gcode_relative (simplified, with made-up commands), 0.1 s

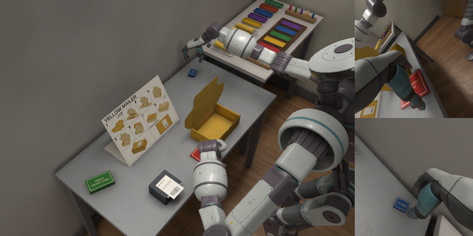R 966 -308 126, -1 -1 -100, 94 33 -1, 68, tips 21 14 153, 30 102 155, 6 103 154. L 458 181 44, 24 0 -97, -1 100 0, 81, tips 21 13 152, 21 -123 155, 9 -54 93. Base. Camera -56 1109 1528, 42 -51 -75, -78 -63 0

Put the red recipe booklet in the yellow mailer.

T1 G91 G1 X0.0 Y0.0 Z0.0 A0.0 B0.0 C0.0 S68.3
T2 G91 G1 X-0.3 Y-0.3 Z-6.0 A0.0 B0.0 C0.0 S80.0
T2 M100 (thumb) 0.0 -2.2 0.1
T2 M100 (index) 0.1 1.2 0.5
